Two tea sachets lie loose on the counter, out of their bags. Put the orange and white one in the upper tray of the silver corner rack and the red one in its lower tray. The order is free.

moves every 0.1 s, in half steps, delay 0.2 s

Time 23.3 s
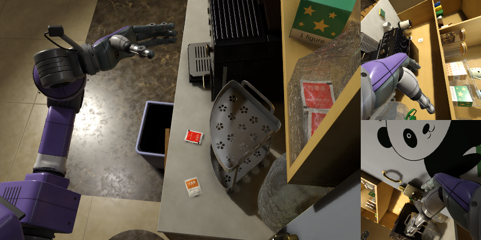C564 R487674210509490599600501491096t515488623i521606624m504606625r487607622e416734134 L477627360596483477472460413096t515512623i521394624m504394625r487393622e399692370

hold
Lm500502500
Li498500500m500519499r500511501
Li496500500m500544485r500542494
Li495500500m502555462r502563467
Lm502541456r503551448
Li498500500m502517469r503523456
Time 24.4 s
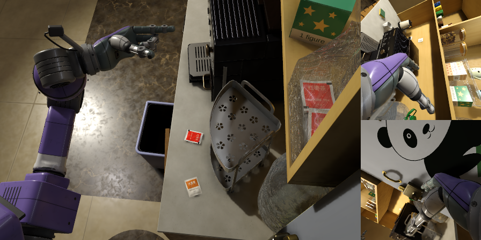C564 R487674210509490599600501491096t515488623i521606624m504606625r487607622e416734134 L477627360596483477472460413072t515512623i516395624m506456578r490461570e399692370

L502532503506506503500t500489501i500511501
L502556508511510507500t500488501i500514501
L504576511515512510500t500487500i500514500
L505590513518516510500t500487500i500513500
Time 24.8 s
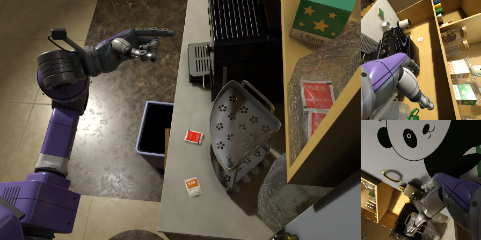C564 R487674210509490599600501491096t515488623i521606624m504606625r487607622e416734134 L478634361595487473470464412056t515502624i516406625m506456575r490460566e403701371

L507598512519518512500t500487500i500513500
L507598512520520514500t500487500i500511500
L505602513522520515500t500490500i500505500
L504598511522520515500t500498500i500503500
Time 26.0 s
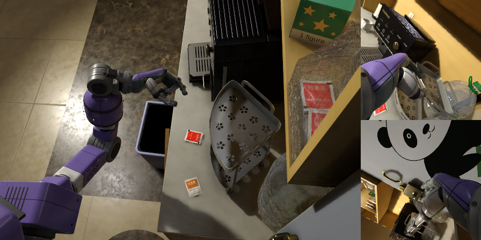C564 R487674210509490599600501491096t515488623i521606624m504606625r487607622e416734134 L480698368574532440440490421020t515478624i516429625m506457574r490460566e412749354

L506598510521518513500
L507602512521518513500
L507600512521520513500
L508602509521520513500
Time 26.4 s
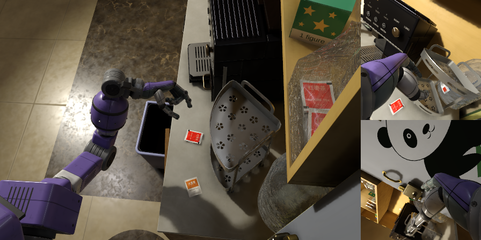C564 R487674210509490599600501491096t515488623i521606624m504606625r487607622e416734134 L481721370560549437429496429024t515481624i515426625m506456574r490460566e406757349

L508598509520518514500
L506600510520516514500
L505598509520518511500
L507588508518516510500
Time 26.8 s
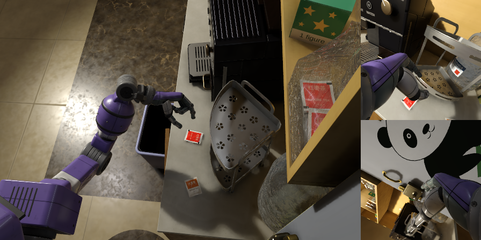C564 R487674210509490599600501491096t515488623i521606624m504606625r487607622e416734134 L482744372545564438420498440025t515481624i515426625m506456574r490460566e401760347

L506576506515512510500
L503560505513510506500
L503546505510508506500
L502528503
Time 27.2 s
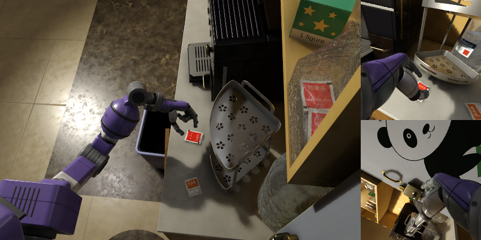C564 R487674210509490599600501491096t515488623i521606624m504606625r487607622e416734134 L483763374533574442414499450025t515481624i515426625m506456574r490460566e398762345

L501510502503502501500
hold
hold
hold
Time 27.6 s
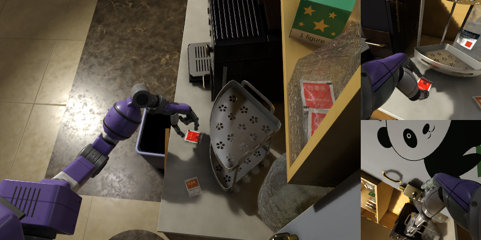C564 R487674210509490599600501491096t515488623i521606624m504606625r487607622e416734134 L483769375530577444412499453025t515481624i515426625m506456574r490460566e398762345

L502502496
L504504491
L504506491
L505506493
L505506493
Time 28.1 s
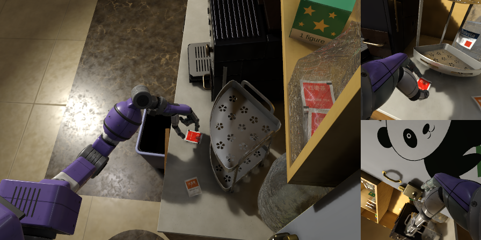C564 R487674210509490599600501491096t515488623i521606624m504606625r487607622e416734134 L484769374530577444412499453025t515481624i515426625m506456574r490460566e398763345

L504504491
L502504492
L503506494
L505508493
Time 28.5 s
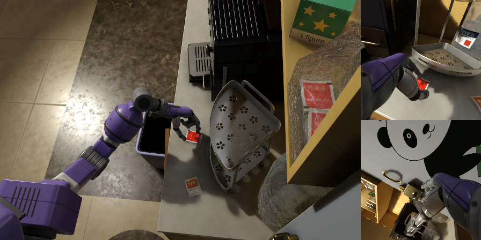C564 R487674210509490599600501491096t515488623i521606624m504606625r487607622e416734134 L485770372530577444412499453025t515481624i515426625m506456574r490460566e398763344

L505508493
L503508494
L502508496
L502510499
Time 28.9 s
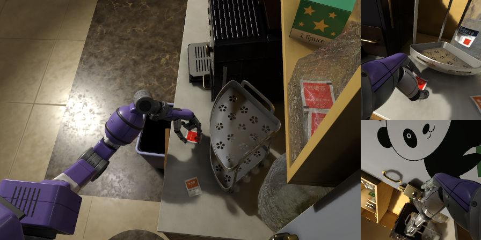C564 R487674210509490599600501491096t515488623i521606624m504606625r487607622e416734134 L485772370530577444412499453025t515481624i515426625m506456574r490460566e398765342

L500510500
L498510501
L498510501
L500512500
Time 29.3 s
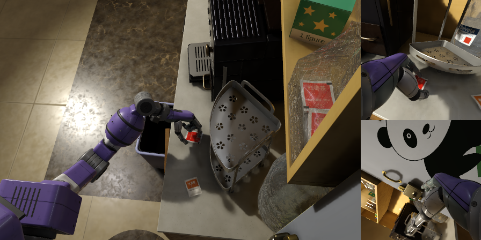C564 R487674210509490599600501491096t515488623i521606624m504606625r487607622e416734134 L486774370530577444412499453025t515481624i515426625m506456574r490460566e398765342

L500512500
L500510500
L500514500i500499501
L500500500
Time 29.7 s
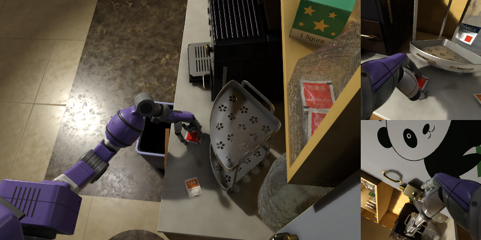C564 R487674210509490599600501491096t515488623i521606624m504606625r487607622e416734134 L486776370530577444412500453025t515481624i515426625m506456574r490460566e397765341

hold
Li499500500
hold
Li499500500
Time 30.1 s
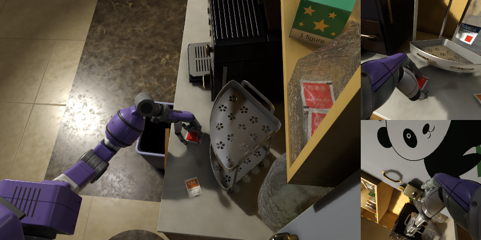C564 R487674210509490599600501491096t515488623i521606624m504606625r487607622e416734134 L486776370530577444412500453025t516481624i516426626m506456574r490460566e397765341

hold
Lt499498500i499503500
L499502498t500496501i500506500
hold
Lt500496500i500507499
Lt500494500i500507500
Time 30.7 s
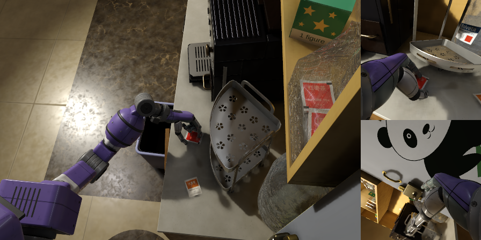C564 R487674210509490599600501491096t515488623i521606624m504606625r487607622e416734134 L486776370530577444412500453023t515479624i515427626m506456574r490460566e397765341

hold
Lt499495500i500505500
Lt499495500i500507500
Lt499495500i500507500
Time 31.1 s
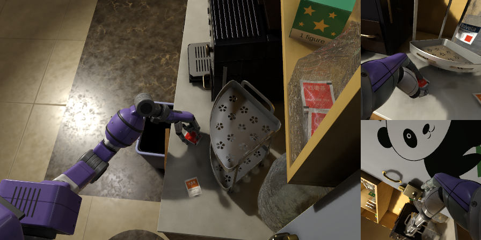C564 R487674210509490599600501491096t515488623i521606624m504606625r487607622e416734134 L485776370530577444412499453014t516473625i515434626m506456574r490460566e397765341

Lt500494500i501507500
Lt500494499i501508499
Lt499494499i501508499
Lt499494499i501507499
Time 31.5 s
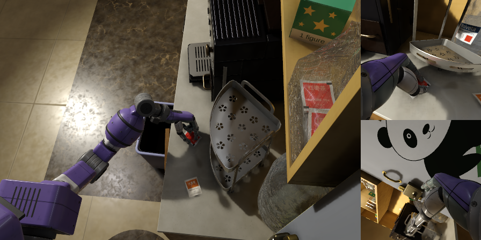C564 R487674210509490599600501491096t515488623i521606624m504606625r487607622e416734134 L485776370530577444412499453004t516468625i516442626m506456574r490460566e397765341

Li501505499
Lt499496500i501505499
Lt499495500
Lt499494500
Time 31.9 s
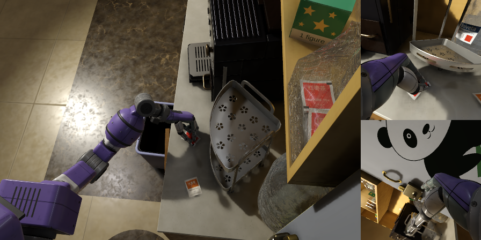C564 R487674210509490599600501491096t515488623i521606624m504606625r487607622e416734134 L485776370530577444412499453000t516464625i517448626m506456574r490460566e397765341

Lt499496499i500503499
Lt500488496i502512496m500500499r500500499
Lt501480492i503520492m500500497r500500497
L502500499t502474490i504524489
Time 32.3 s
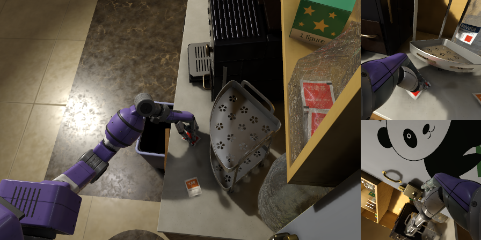C564 R487674210509490599600501491096t515488623i521606624m504606625r487607622e416734134 L485776370530577444412499453000t516463626i517448626m506456574r490460566e397765341

L502494499m500500497r500500497
L500486500m500500497r500500497
L500474500t502480493i503517493m500500497
L500466500t503488496i501509496m500500497r500500497
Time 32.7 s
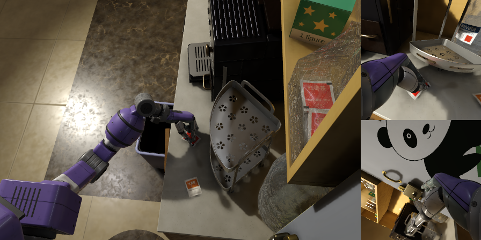C564 R487674210509490599600501491096t515488623i521606624m504606625r487607622e416734134 L486775370529577444412499453000t515463625i518450625m506456571r490459563e397765341

L500458500m500500497
L500458500t504485495i502512495m500500497r500499497
L500476500t505482494i503513494m500500497
Lt503496499i499498500m500500497
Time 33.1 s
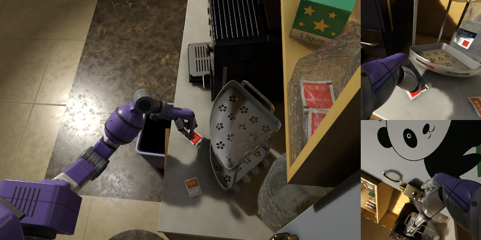C564 R487674210509490599600501491096t515488623i521606624m504606625r487607622e416734134 L486768370530577444412499453000t512461625i517453624m506456567r490459559e398763344

L500498500t503498500i498497501m500500502r500500502
Lt506477491i504519491
Lt505479492i504519492m500499499r500499499
Lt503489497i501509497m500500497
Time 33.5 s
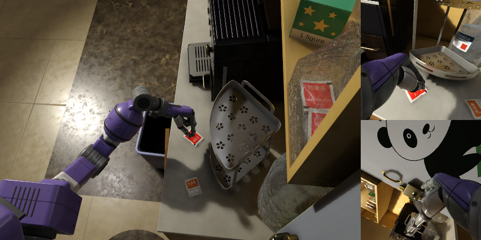C564 R487674210509490599600501491096t515488623i521606624m504606625r487607622e416734134 L485765370530577444412499453000t512460625i517449625m506456564r490459558e398762345

Lt504496498i501502499m500500497
Lt504499499i501500500m500500501r500500501
Lt503500500i500497501m500500505r500501504
Lt502498499i500497500m500500507r500502506
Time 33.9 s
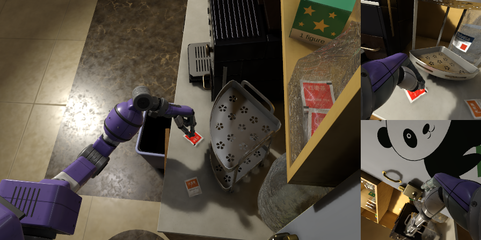C564 R487674210509490599600501491096t515488623i521606624m504606625r487607622e416734134 L485765370530577444412499453000t511459625i517450625m506456564r490458557e398762345

Lt502495499i500501500m500501506r500501505
Lt502490497i501508497m500500502r500500502
L498500501500496500500t502494498i501505498m500500501r500500501
L494500501501490502500t502506500i500493501m500500501r500500501
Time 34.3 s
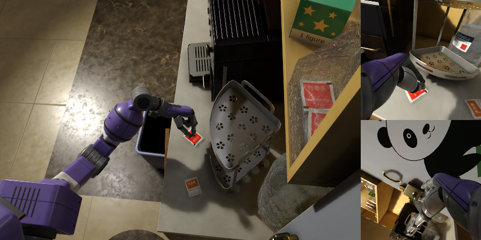C564 R487674210509490599600501491096t515488623i521606624m504606625r487607622e416734134 L485765370530577444412499453000t513459624i517448626m506457571r490459563e398762345

L489500502501482502500t502519500i498479501m500500503r500501503
L487498501500474500500t501523500i498476500m500500503
L485500502501470502500t500517500
L485500502503468501500
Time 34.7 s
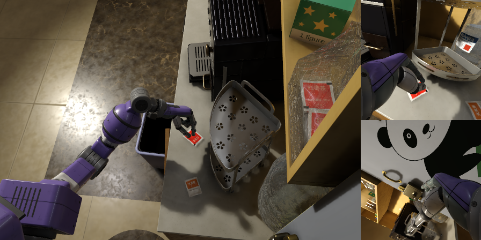C564 R487674210509490599600501491096t515488623i521606624m504606625r487607622e416734134 L484765370533578446416499446001t514465624i517442626m506457572r490459564e397764343

L489502502503466501500i499498500
L491504501500464500500i499500500
L491504501500466500500t500499500
L493506500500466500500t501499500i500501500
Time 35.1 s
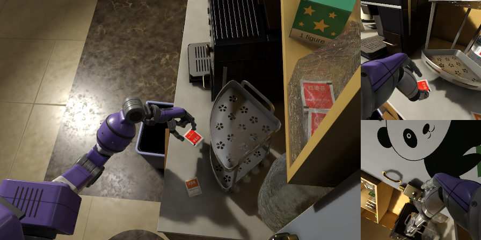C564 R487674210509490599600501491096t515488623i521606624m504606625r487607622e416734134 L482765371546578459434499425027t514482624i515424625m506456574r490460566e392770336

L495506499500466500500i500502500
L495506499502466499500
L497506499502466499500i500501500
L499508498500464500500
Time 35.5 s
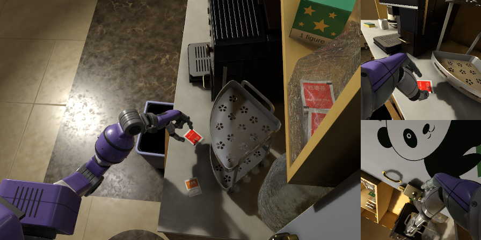C564 R487674210509490599600501491096t515488623i521606624m504606625r487607622e416734134 L480766372556578472456500410025t515481624i515425625m506457574r490460566e392774328

L499510498499464498500
L499512498499468498500
L500514500499470498500
L502514499498474501500
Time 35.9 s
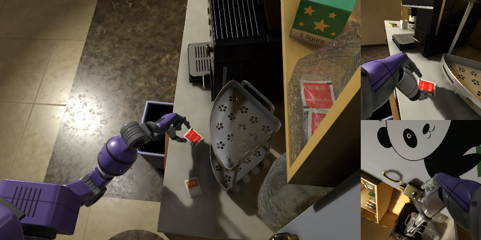C564 R487674210509490599600501491096t515488623i521606624m504606625r487607622e416734134 L480767372562578486479500402025t515481624i515426625m506457574r490460566e394777322

L504514500498478501500
L507516500499484498500e509504483
L506512499499490498500e500502496
L502506499
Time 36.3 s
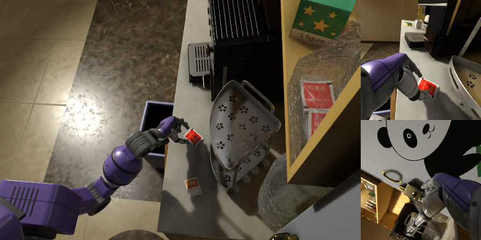C564 R487674210509490599600501491096t515488623i521606624m504606625r487607622e416734134 L480771373563577498499499400025t515481624i515426625m506457574r490460566e399779315

hold
hold
hold
L504502500
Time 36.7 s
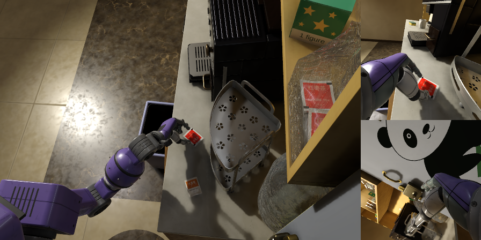C564 R487674210509490599600501491096t515488623i521606624m504606625r487607622e416734133 L481772373564577501503498400025t515481624i515426625m506457574r490460566e399779315

L508502502
L510502501
L509504499
L509504499
L510502501
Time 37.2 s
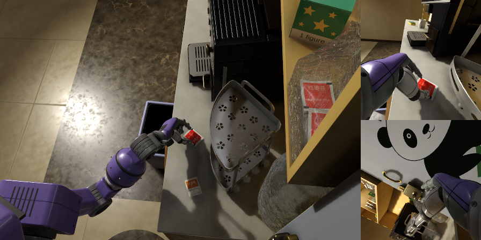C564 R487674210509490599600501491096t515488623i521606624m504606625r487607622e416734134 L483772373564577501503498400025t515481624i515426625m506457574r490460566e400779315

L510502501
L510504501
L507506500
L505508501
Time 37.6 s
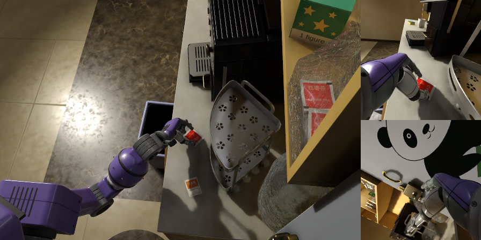C564 R487674210509490599600501491096t515488623i521606624m504606625r487607622e416734134 L485773373564577501503498400025t515481624i515426625m506457574r490460566e401779315

L503508501
L500508500
L499510498
L500510500
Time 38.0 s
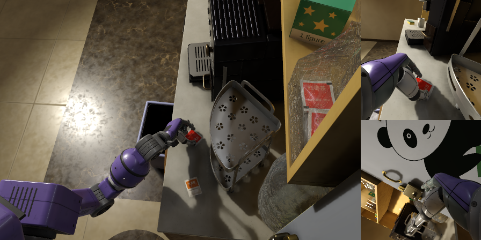C564 R487674210509490599600501491096t515488623i521606624m504606625r487607622e416734134 L486775373564577501503498400025t515481624i515426625m506457574r490460566e401779315

L500512500
L500514500
L500500500
Lt499499500
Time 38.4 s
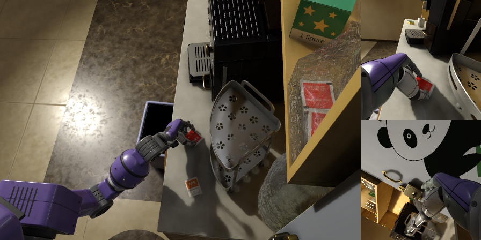C564 R487674210509490599600501491096t515488623i521606624m504606625r487607622e416734134 L486776373564577501503499400025t515481624i516426625m506456574r490460566e401779314

Li498500500
Li499500500
hold
hold
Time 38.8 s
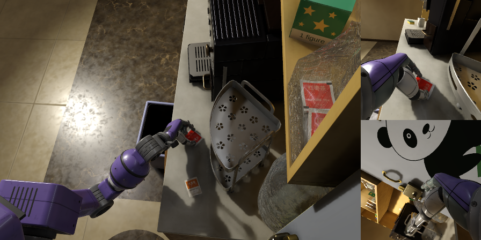C564 R487674210509490599600501491096t515488623i521606624m504606625r487607622e416734134 L486776373564577501503498400024t515480624i515426625m506456574r490460566e401779314

Lt500498500i500504500
Lt500496500i500505500
hold
Lt500496501i500506500
Lt500497500i500505500
Lt500496500i500506500
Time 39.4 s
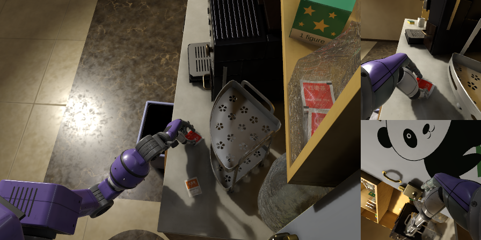C564 R487674210509490599600501491096t515488623i521606624m504606625r487607622e416734134 L486776373564577501503498400018t515477624i515430626m506457574r490460566e401779314

Lt500495500i500506500
Li500506500
Lt499495500i500507500
Lt499495500i500507500
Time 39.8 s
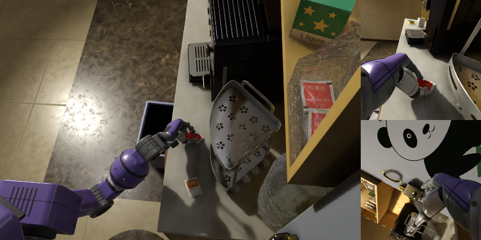C564 R487674210509490599600501491096t515488623i521606624m504606625r487607622e416734134 L486776373564577501503498400012t516473625i516436626m506457574r490460566e401779314

Lt499495500i500507500
L502502499t500494499i501508499
Lt499494500i501508499
Lt499494500i501507499
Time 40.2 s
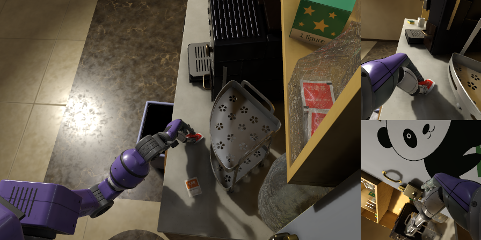C564 R487674210509490599600501491096t515488623i521606624m504606625r487607622e416734134 L486776373564577501503498400002t516468625i516444626m506456574r490460566e401779314

Lt499494500i501505499
Lt499492499i501505498
Lt499495498i500503499
Lt500486495i502511496m500500498r500500499
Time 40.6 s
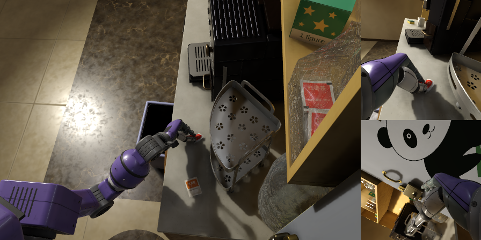C564 R487674210509490599600501491096t515488623i521606624m504606625r487607622e416734134 L486776373564577501503498400000t516465626i517449626m506456574r490460566e401779314

Lt501479492i504519492m500500497r500500497
Lt502474490i505523489m500500497
L500500500m500500497r500500497
L500494500m500500497r500500497
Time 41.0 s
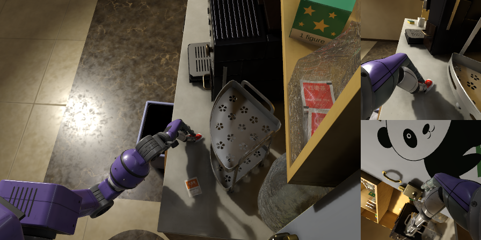C564 R487674210509490599600501491096t515488623i521606624m504606625r487607622e416734134 L486775373564577501503498400000t515464625i517449626m506456572r490460564e401779314

L500486500m500500497
L501474502m500500497r500500497
L500464500m500500497r500499497
L500458500m500500497
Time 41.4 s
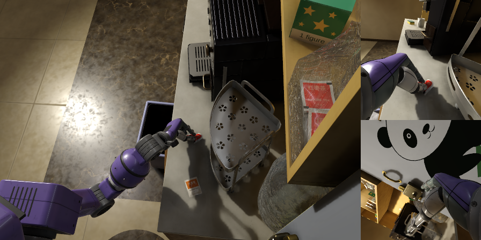C564 R487674210509490599600501491096t515488623i521606624m504606625r487607622e416734134 L486774373564577501503498400000t515464625i517449626m506456568r490460561e402779314

L500460500m500500497r500499498
L498474501r500499498
Lm500499498
Lr500499499
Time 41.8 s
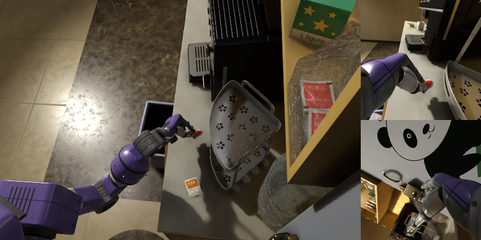C564 R487674210509490599600501491096t515488623i521606624m504606625r487607622e416734134 L486765373564577501503498400000t515464625i517449626m506456564r490459557e406777317

Lr500498499
hold
L503498501
L510484497500506500500
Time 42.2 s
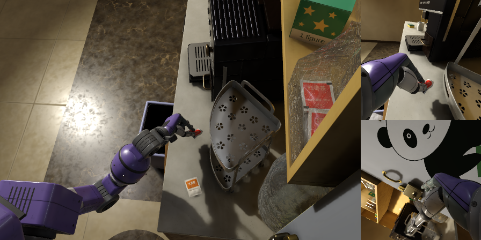C564 R487674210509490599600501491096t515488623i521606624m504606625r487607622e416734134 L486765373564577501503498400000t515464625i517449626m506455563r490457556e406777318

L518468494500516500500
L524456493500524500500
L527454491500530500500
L532458491499534498500
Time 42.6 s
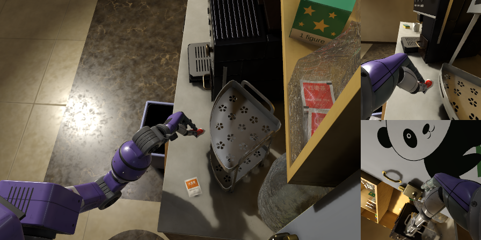C564 R487674210509490599600501491096t515488623i521606624m504606625r487607622e416734134 L489759372564577494493498400000t515464625i517449626m506455563r490456555e410774322

L534464491498538497500
L534474491499538498500
L536482490499536498500
L540490488499536498500
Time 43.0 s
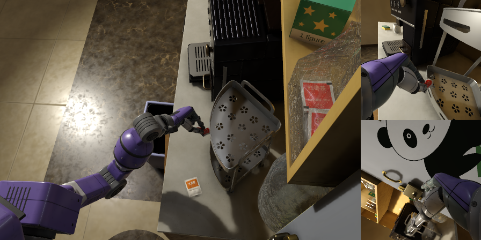C564 R487674210509490599600501491096t515488623i521606624m504606625r487607622e416734133 L496751369561576478469498405000t516465625i517449625m506455563r490456555e413770329

L542496485501538497500
L544504484501536497500
L546512480501536497500
L545522478501536497500
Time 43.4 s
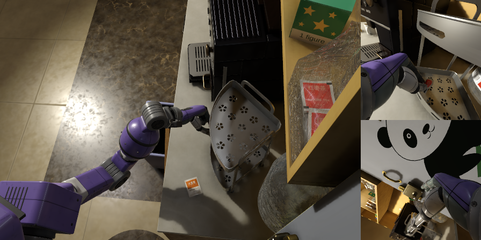C564 R487674210509490599600501491096t515488623i521606624m504606625r487607622e416734133 L505750365552576460441498419000t516465625i517449625m506455563r490456555e418764335

L545532478502536499500
L542542478502536499500
L539548480502534499500
L531550482502528499500
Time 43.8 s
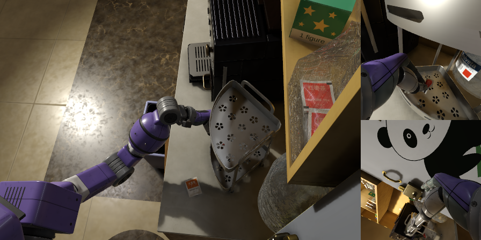C564 R487674210509490599600501491096t515488623i521606624m504606625r487607622e416734133 L514755360541576449423499436000t516465625i517449625m506455563r490456555e421761337

L526548485502522499500
L519538489499518498500
L511526491500512500500t501474490i504522490
L504512495t500482493i502513494m500500503r500502503
